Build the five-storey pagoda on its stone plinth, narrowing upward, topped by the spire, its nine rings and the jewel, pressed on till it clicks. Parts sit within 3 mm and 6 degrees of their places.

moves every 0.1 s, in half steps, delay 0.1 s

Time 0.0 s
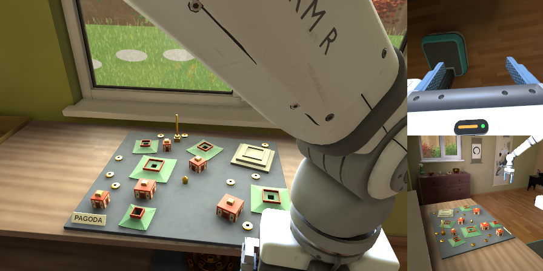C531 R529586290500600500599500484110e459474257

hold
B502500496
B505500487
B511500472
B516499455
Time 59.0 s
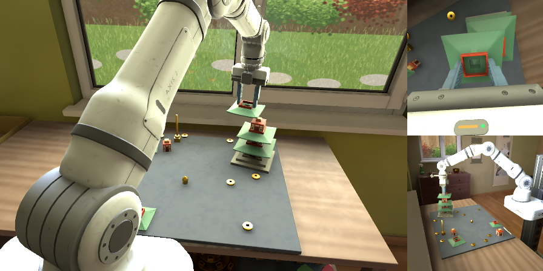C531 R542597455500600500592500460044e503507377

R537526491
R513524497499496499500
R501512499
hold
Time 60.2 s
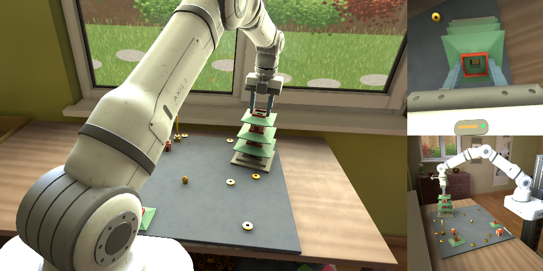C531 R549604454500600499593500464044e506511378

R500510500
hold
hold
hold
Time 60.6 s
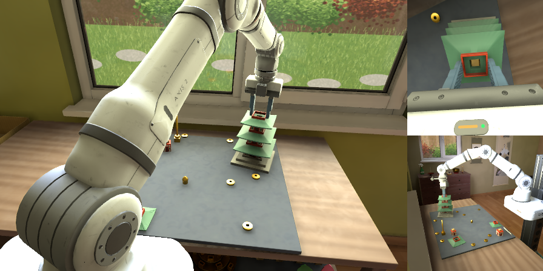C531 R549606454500600499593500464044e506512379

R500500500501500501511
hold
hold
hold
R499492499
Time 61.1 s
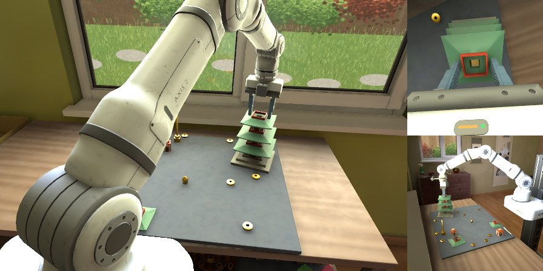C531 R549606454499600500593501464055e506512378

R499478499
R488468492
R463470482499498499500
R435478469499496499496
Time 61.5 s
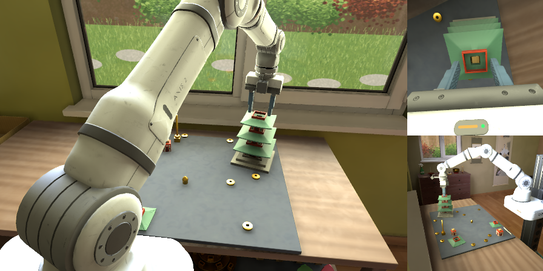C531 R548602453499600500593501464055e505509377

R415490458499496501500
R405500453499496501500
R403508450499496501500
R401512451497494500500
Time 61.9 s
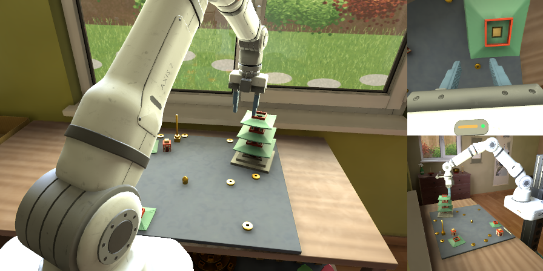C531 R530600444500600499594500467051e493495369

R401516451497494500500
R402518453499494501500
R404518451497496503500
R404520451497496503500
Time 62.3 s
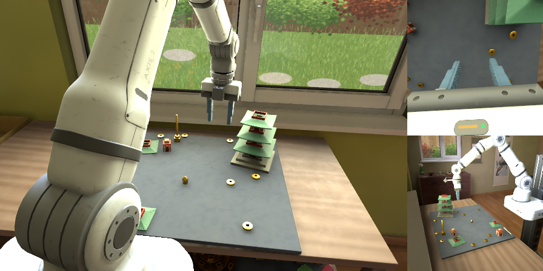C531 R509603434500600498596500471051e483488363

R405522453499494501500
R405522453499494501500
R405522453499496501500
R404526454497496500500
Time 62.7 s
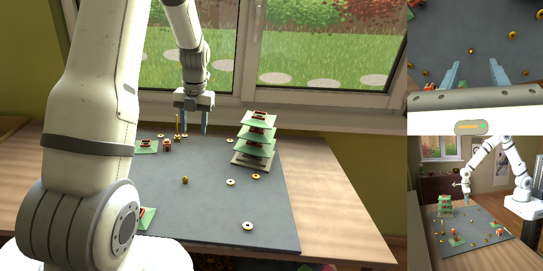C531 R491607425500600497597500474051e477484360

R404526454497494500500
R405528453497494503500
R407528452
R405530453499496501500
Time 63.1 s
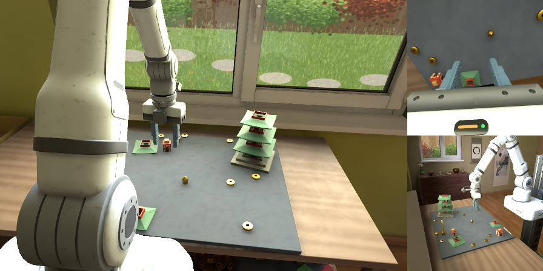C531 R469614414499600495597499478051e466482358

R405532453499494501500
R406534454499494501500
R409534455499494501500
R409538455497496503500
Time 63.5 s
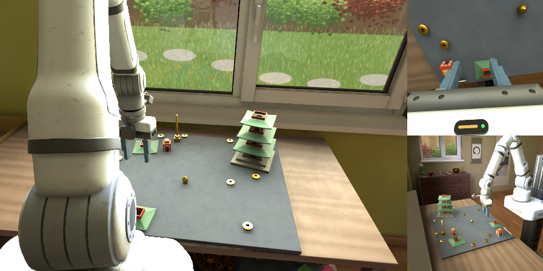C531 R452620405500600494598499481051e458482358

R409542455497496503500
R419544460499496501500
R433544469499496501500
R455540479499496501500
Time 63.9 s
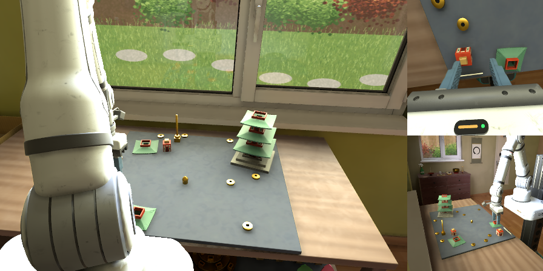C531 R431629395500600493599499484051e444487362

R477534489
R492520497
R499508499
hold
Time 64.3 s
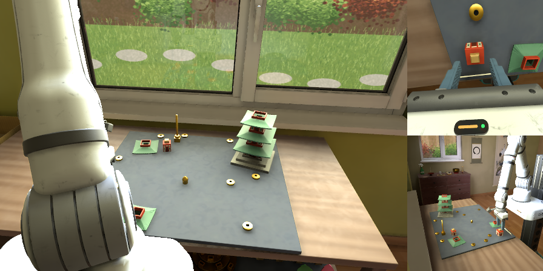C531 R427635392499600492599500486051e441490365

hold
R501514501
R501528501
R500544500
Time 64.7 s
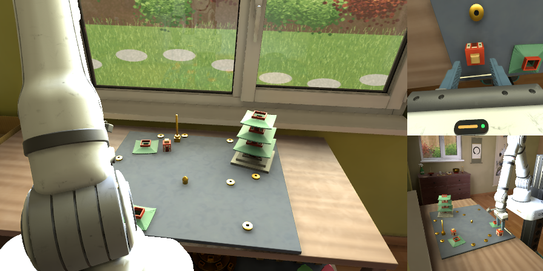C531 R427636392499600492599500486051e441490366

R500548500
R500540500
R500524500
R500510500
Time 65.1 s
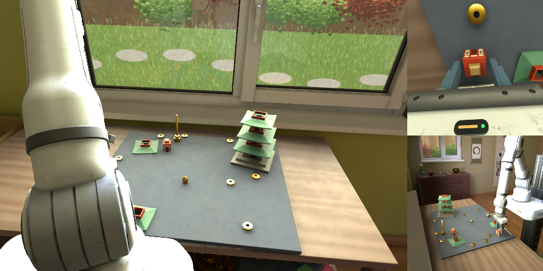C531 R427646392499600492599500486051e438498373

hold
R500500500
R501500499500500500481
hold
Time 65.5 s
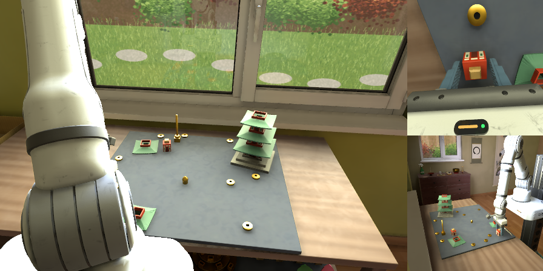C531 R427647392499600492599500486050e438498374

hold
hold
hold
hold
R500500500500500500494
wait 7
R499500501
hold
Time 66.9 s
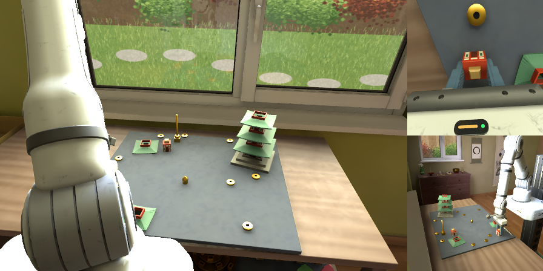C531 R427647392499600492599500486036e438498374

hold
hold
R501486501
R507470502
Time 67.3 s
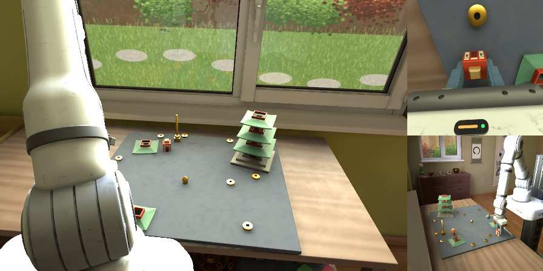C531 R427646393499600492599500486036e438498373

R529452512500502500500
R554442525500504500500
R573440537500504500500
R582444542500506500500
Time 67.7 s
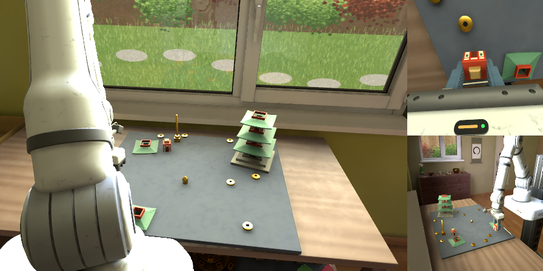C531 R437635397498600492599500484036e448490367

R587450544
R589454544499504499500
R589456544500504497500
R591456543500506497500
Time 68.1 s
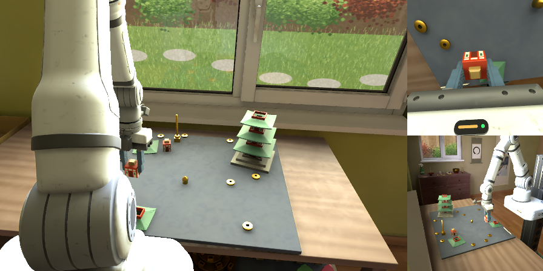C531 R453626406498600492598500481036e457486365

R592458544501506499500
R592460547500506500500
R592462547500504500500
R591462545499504499500
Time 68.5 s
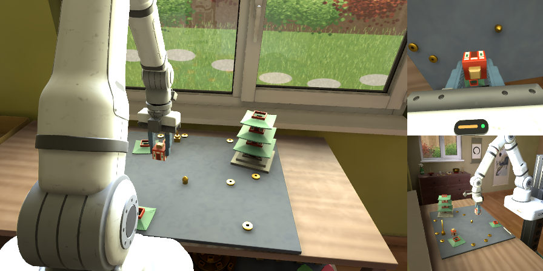C531 R474616417498600492597500476036e470485362

R592462544500506497500
R594464546501506499500
R594464546
R594466546500504500500
